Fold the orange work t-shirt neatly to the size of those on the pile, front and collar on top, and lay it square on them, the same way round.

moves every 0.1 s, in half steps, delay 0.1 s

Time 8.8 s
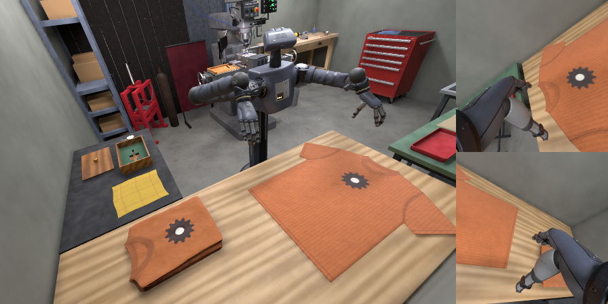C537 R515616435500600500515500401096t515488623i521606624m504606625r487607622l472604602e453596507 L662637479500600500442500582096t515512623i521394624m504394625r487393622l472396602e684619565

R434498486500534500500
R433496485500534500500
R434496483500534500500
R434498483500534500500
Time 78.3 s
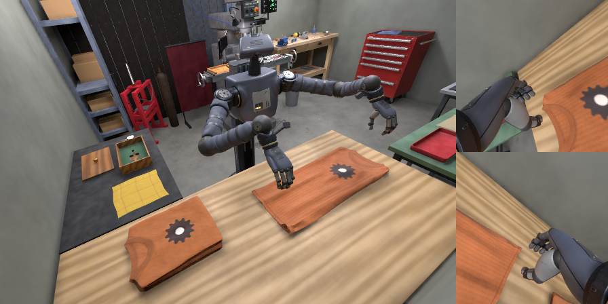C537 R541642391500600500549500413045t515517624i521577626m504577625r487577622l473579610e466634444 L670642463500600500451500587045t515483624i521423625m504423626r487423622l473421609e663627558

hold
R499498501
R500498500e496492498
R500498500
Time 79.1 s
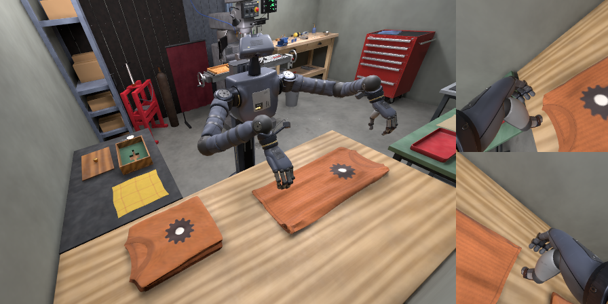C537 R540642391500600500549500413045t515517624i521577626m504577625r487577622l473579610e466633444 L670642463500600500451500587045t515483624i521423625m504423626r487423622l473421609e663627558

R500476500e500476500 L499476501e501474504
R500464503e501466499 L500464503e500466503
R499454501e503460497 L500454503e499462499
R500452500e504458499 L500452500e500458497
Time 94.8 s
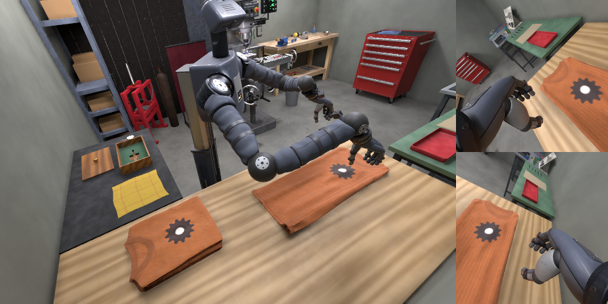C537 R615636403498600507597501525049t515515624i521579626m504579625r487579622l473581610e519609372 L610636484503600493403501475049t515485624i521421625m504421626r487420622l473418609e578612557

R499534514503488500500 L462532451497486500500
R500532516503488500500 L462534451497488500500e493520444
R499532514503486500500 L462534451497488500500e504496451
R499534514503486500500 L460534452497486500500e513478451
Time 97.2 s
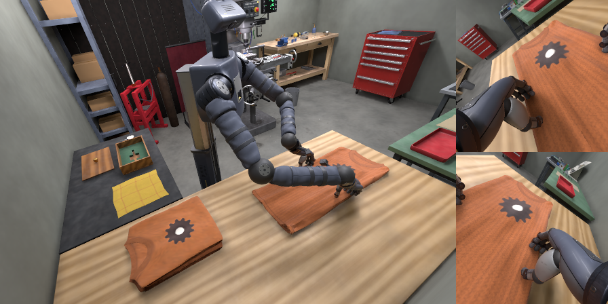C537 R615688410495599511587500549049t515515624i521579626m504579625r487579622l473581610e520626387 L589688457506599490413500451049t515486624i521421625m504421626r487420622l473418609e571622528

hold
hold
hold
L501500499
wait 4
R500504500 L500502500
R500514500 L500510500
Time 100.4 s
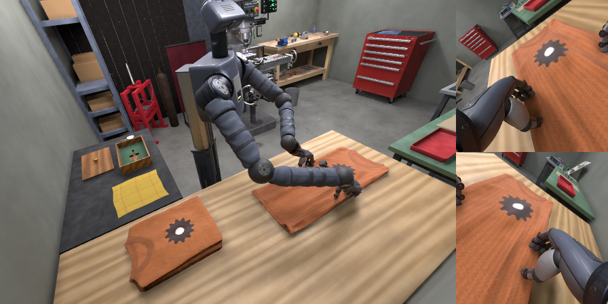C537 R615691411496599511587498548049t515514625i521579626m504579626r487580622l473581610e520627388 L589691457508599490413502451050t515486624i521421625m504421625r487420622l473418609e569623527

R497512500503498497500m500504500
L503508500
R500514500 L503508500
Lm499500500
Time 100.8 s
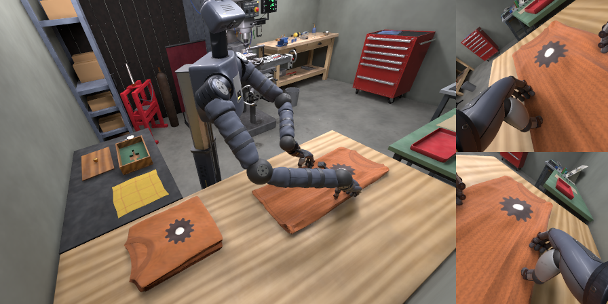C537 R615691410498599512587496549050t515515624i521579626m504580625r488580621l473581610e520627388 L589691457509599491413503452050t515485624i521421625m504421625r487420622l473418609e569623526

hold
R500512500m499502501
Lt502501500
Rt499499501m500501501
Ri500500499m500501500
hold
Rt499505500i500495500m500495500r500495500l500497500 Lt501496500i500505500m500505500r500505500l500505500
R497512500i500496501
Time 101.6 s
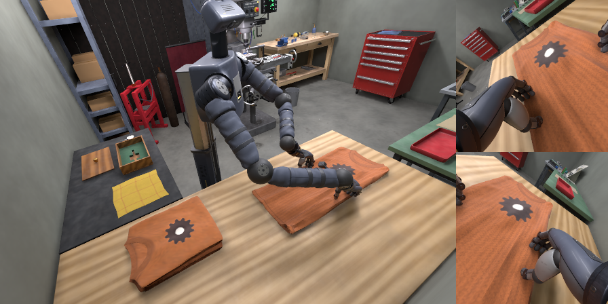C537 R615691410498599512587496549050t515514625i521579625m504580625r488580621l473581610e520627388 L589691457509599491413503452050t515486624i521421625m504421625r487420622l473419609e569623526

Ri500496501m500495500r500495500l500497500 Lt501495500i500505500m500505500r500505500l500505500
Rt500505500i500495500m500495500r500495500l500497500 L503510500i500505500m500505500r500505500l500505500
Ri500494500m500495500r500495500l500497500 Lt500496500i500505500m500505500r500505500l500505500
Rt500505500i500494500m500495500r500495500l500497500 Li500505500m500505500r500505500l500505500
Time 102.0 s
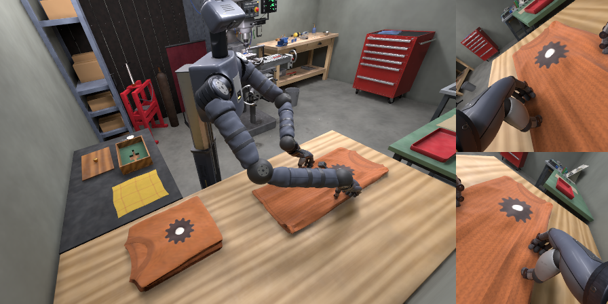C537 R615691410497599512587496549043t515516625i521573626m504573625r488573621l473577610e520627388 L589691457509599491413503452041t515484624i521428625m504427625r487428622l473426609e569623526

Rt500506500i500494500m500495500r500495500l500497500 Lt500501500i500505500m500505500r500505500l500505500
Ri500493500m500495500r500495500l500496500 L501508501i500505500m500504500r500505500l500505500
Rt500507500i500493500m500495500r500495500l500496500 Li500505500m500504500r500505500l500505500
Ri500493500m500495500r500495500l500496500 Li500505500m500504500r500505500l500505500
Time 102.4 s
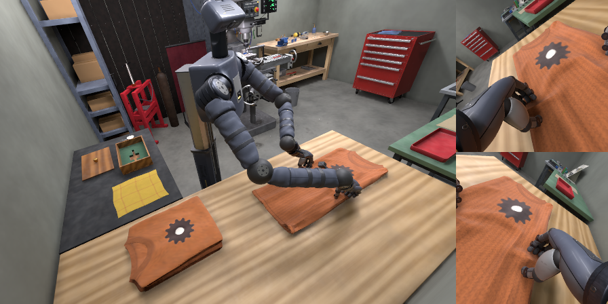C537 R615691410497599512587496549034t516517625i521566626m504567625r488567621l473572610e520627388 L589691457509599491413503452036t515484624i521434625m504432625r487434622l472432609e569623526

Rt499508499i500492499m500495500r500495500l500495500 L501510501i500505500m500504501r500505500l500505500
R500510500t499508499i500492499m500495500r500495500l500495500 Li500505500m500504501r500505500l500505500
Rt499508499i500493499m500495500r500495500l500494500 Li500506500m500504501r500505500l500505500
R500512500i500494500m500495500r500495500l500494500 Li500506500m500505500r500505500l500505500
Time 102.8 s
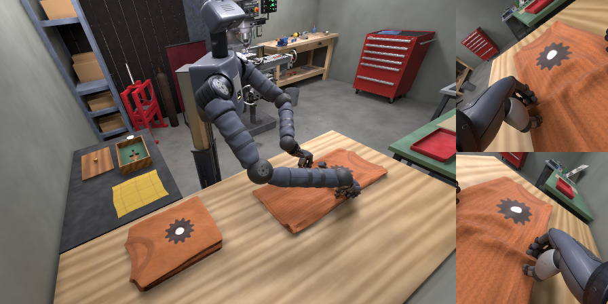C537 R615691410498599512587496549020t515523624i521556626m504561625r488559622l472565610e520627388 L589691457509599491413503451030t515484624i521441626m504437625r487441622l472440609e569623526

Rt500506500i500494500m500495500r500495500l500494500 Li500506500m500505500r500505500l500505500
Rt499506500i500494499m500495500r500495500l500494500 L500508500i500507499m500505500r500505500l500505500
Rt499502500i500493498m500494500r500495500l500494500 Li500507499m500504500r500506500l500505500
Rm500494499r500495500l500494500 Li500506499m500504500r500506500l500505500
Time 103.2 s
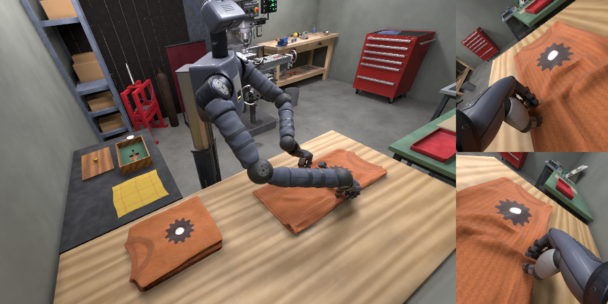C537 R615690411498599512587496549015t516524625i522552626m504556626r488554622l472558610e520627388 L589691457509599491413503451024t515484624i521447626m504443625r487447622l472445609e569623526

Rm500494499r500495500l500494499 L501510501i500505499m500504500r500505500l500505500
Rm500494499r500495500l500494499 Lm500504501
Rm500495500 Lm500504500
Rt500509499i499499500m500499500 L500508500m500504500
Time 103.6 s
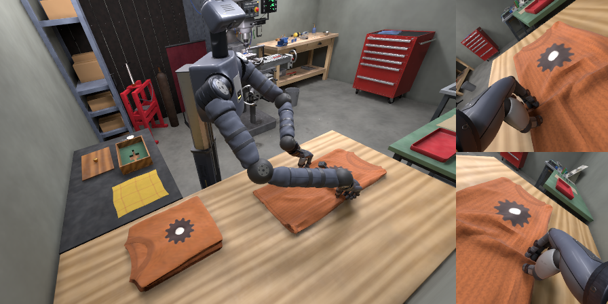C537 R615690411498599512587496549012t515523625i522550625m504550626r487548622l472550609e520627388 L589691457509599491413503451019t515485624i521453625m504449625r487453622l472451609e569623526

Rt501526493i498490496m500495497l501499500 Lm500504501
R496514498t504540484i497482491m501491494 Lm500504501
Rt505545478i497477488m501488493 L500510500t501481498i499506498m500501499
Rt505542479 Lt503465492i498514493m501504496
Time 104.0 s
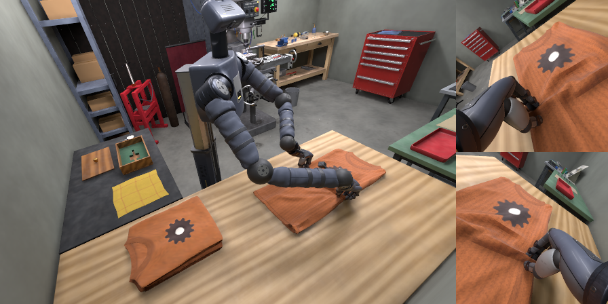C537 R615691411498599512587496549004t516530624i522550625m505550625r487547622l473549609e520627388 L589691457509599491413504451016t515484624i521453624m504453625r487453622l472451609e569623526

L500508500t505453483i497519489m501508494
Rt505541479i496475487m499487494 Lt505459482i497520489m501510495
Rt505542479 L501508501t505460482
L501510501t505460482m501511495
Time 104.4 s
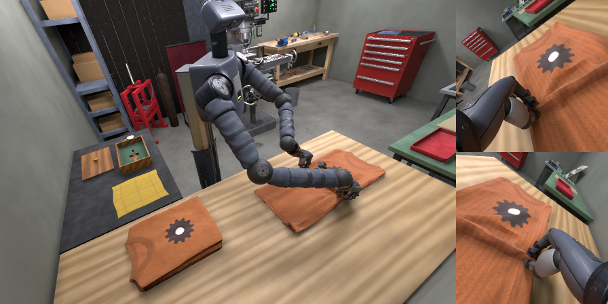C537 R615691411498599512587496549003t516531624i522550626m506549625r487548622l473549609e520627388 L589691457509599491413503451004t515473624i521454624m503453624r487453622l472451609e569623526

Rm499486493 Lt505458481m502511495
hold
Rt505543479 Lm502511494
Rt505543478 L503508500
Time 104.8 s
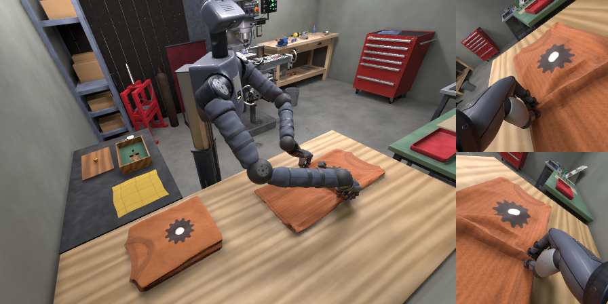C537 R615691411498599512587496549003t516531624i522550626m505549626r487547622l473549609e520627388 L589691457509599491413503451004t515473624i521454624m505453625r487453622l472451609e569623526

Lt505458480
L501510501m502511494
Lt505457480
hold
hold
L501508501
hold
R499512499
hold
L503510503
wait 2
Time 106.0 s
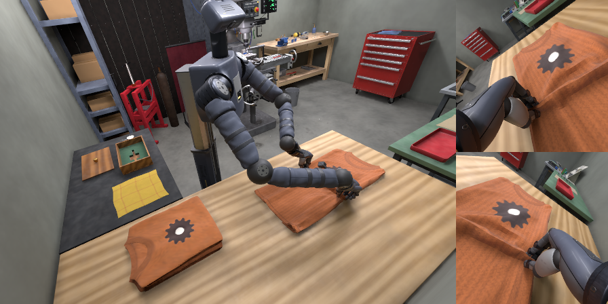C537 R615690411498599512587496549003t516532624i522550626m505549626r487547622l473549609e520627388 L589691457509599491413503452004t515472624i521453624m504453625r487453622l472451609e569623526

R499502499500502503500 L503498503
R497490497 L503486503
R497482497t505543478 L504478502503498500500
R499476499 L501472501
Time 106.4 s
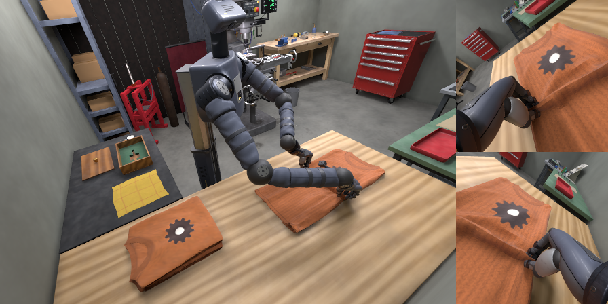C537 R615689410497599512587497548003t516532624i522550626m505549626r487547622l473549609e519627387 L589689457509599491413503451004t515472624i521453625m504453625r487453622l472451609e570623527

R500470500 L499470501
R500470500 L500472503
R500472500 L500472500
R500472500 L501472499
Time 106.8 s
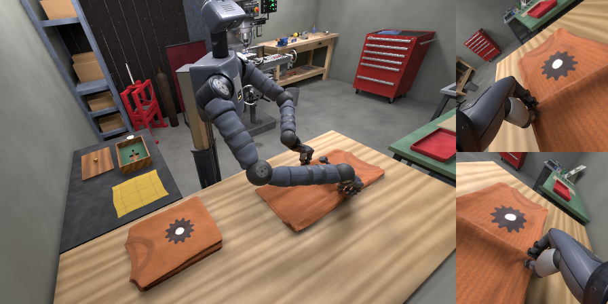C537 R615682410497599512587497548003t516532624i522550626m505549626r487547622l473549609e518625384 L589682457509599492413504451004t515472624i521453625m504453625r487453622l472451609e572621527

R500472500 L500472500e511484498
R499472501501500499500 L500472500501500499500
R500472500 L499472501
R500472500 L500472500
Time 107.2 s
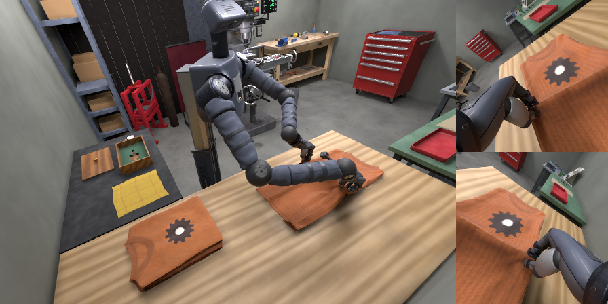C537 R615676410498599513587496548003t516532624i522550626m505549626r487547622l473549609e517623382 L589675457509599493413505451004t515472624i521453625m504453625r487453622l472451609e574618527

R500472500 L500474500
R500472500 L500474500
R500472500 L500472500500500497500
R499472501501500499500 L499472501
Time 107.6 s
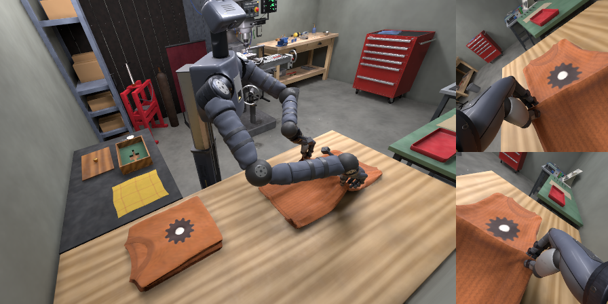C537 R615671410498599513587496548003t516532624i522550626m505549626r487547622l473549609e517622381 L589670457510599493413505451004t515472624i521453625m504453625r487453622l472451609e575616527

R499472501 L500472500
R500472500 L500472500
R501472499 L500472500
R500472500 L499474501e509484498
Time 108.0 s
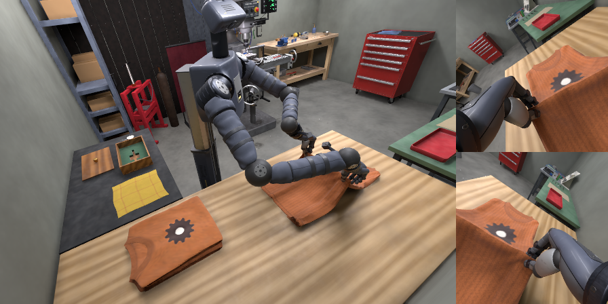C537 R615664410498599513587495548003t516532624i522550626m505549626r487547622l473549609e517620379 L589663457511599493413506451004t515472624i521453625m504453625r487453622l472451609e576614527

R499472501501500499500 L500472500501500499500
R500472500 L500472500
R500472500 L499472499e514474495
R499472501 L499472499e520458493
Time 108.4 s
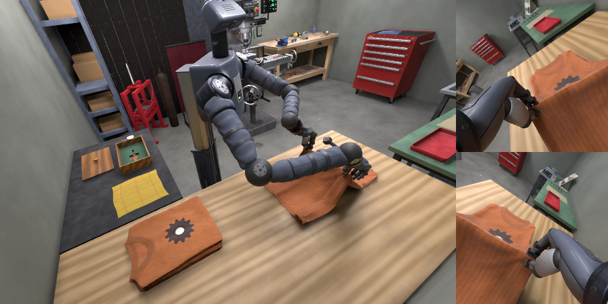C537 R615658410499599514587494548003t516532624i522550626m505549626r487547622l473549609e517618377 L589657457511599494413507451004t515472624i521453625m504453625r487453622l472451609e579609526

R500472500 L500472500e519458494
R500472500 L500472500e516460494
R499472501500500497500 L499472501501500499500e515462492
R500472500 L499472501e513464494
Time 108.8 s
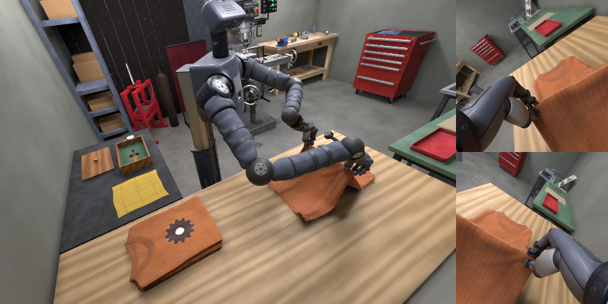C537 R615652410499599514587494548003t516532624i522550626m505549626r487547622l473549609e518617376 L589652457511599494413507451004t515472624i521453625m504453625r487453622l472451609e582603525

R500472500 L500472500t505458480e512466495
R500472500 L500474500e509468495
R500484500 L499484501500500500500e504480496
hold
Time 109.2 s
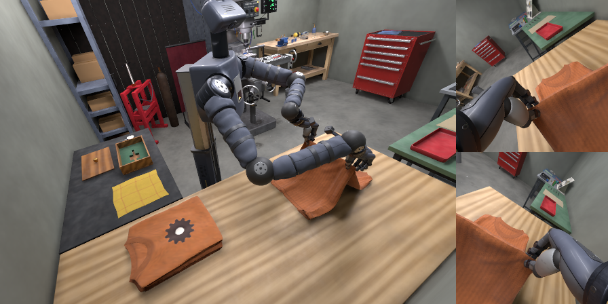C537 R615646410500599514587493548003t516532624i522550626m505549626r487547622l473549609e518615375 L589646457512599494413508451004t515471624i521453625m504453625r487453622l472451609e584594524

R499500501
hold
hold
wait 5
R500488500501500499500 L500488500e503484495
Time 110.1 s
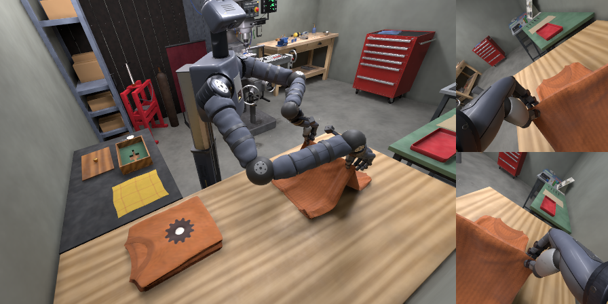C537 R615646410500599514587493548003t516532624i522550626m505549626r487547622l473549609e518615375 L589646457512599494413508451004t515471624i521453625m504453625r487453622l472451609e584594524

R500476500 L500476500500500497500e506470492
R500470500 L499470499e507464493
R499470501 L497470500e506466495
R500470500500500497500 L499470501501500499500e505466493
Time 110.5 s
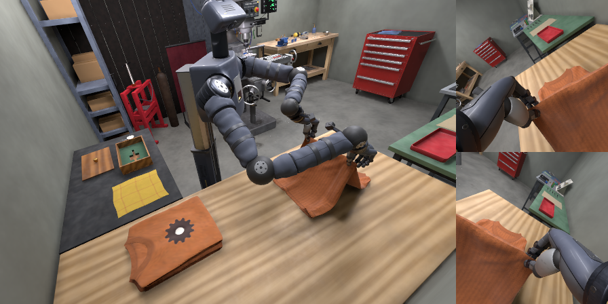C537 R615641410501599515587492548003t516532624i522550626m505549626r487547622l473549609e519613374 L589640457514599494413509451004t515471624i521452625m504453625r487453622l472451609e586587523

R500472500 L500472500e504468496
R499472501501500499500 L500472500e503468495
R500470500 L500472500501500499500e502468493
R500472500501500499500 L500472500e503468497
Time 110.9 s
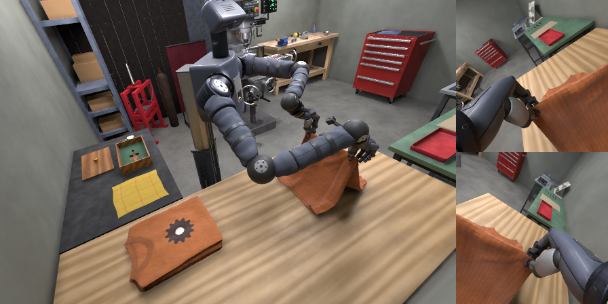C537 R615635410502599515587490548003t516532624i522550626m505549626r487547622l473549609e519612373 L589635457514599495413510451004t515471624i521452625m504453625r487453622l472451609e586582522

R500472500 L499472501e500472494
R500472500501500499500 L497472500500500497500e500470494
R500470500 L499472499e501470499
R499472501500498497500 L500472500e500470497
